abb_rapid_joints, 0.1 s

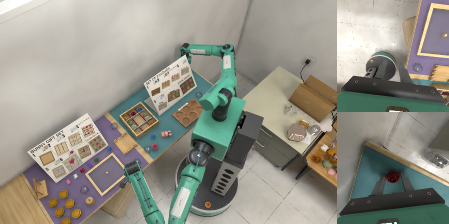R joints 70 75 -90 72 -84 72 69, 532 -646 14, -3 9 -100, -96 -28 0, 45. L joints 95 96 -95 133 90 -91 102, 356 439 178, -1 0 -100, 90 -44 -1, 35. Torso joints 649. Base. Camera -29 740 1630, 25 -48 -84, -90 -44 -2
T_ROB_R: MoveAbsJ [70.2,74.7,-89.8,72.4,-83.6,72.1,69.4], vmax, fine, tool0;
T_ROB_R: g_MoveTo 44.7;
T_ROB_L: MoveAbsJ [95.3,95.6,-95.4,133.4,89.7,-90.7,102.1], vmax, fine, tool0;
T_ROB_L: g_MoveTo 35.1;
Set_torso [649.1];
Set_base [0.0,0.0,0.0];

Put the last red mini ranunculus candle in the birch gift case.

T_ROB_R: MoveAbsJ [70.2,74.7,-89.8,72.4,-83.6,72.2,69.5], vmax, fine, tool0;
T_ROB_R: g_MoveTo 1.8;
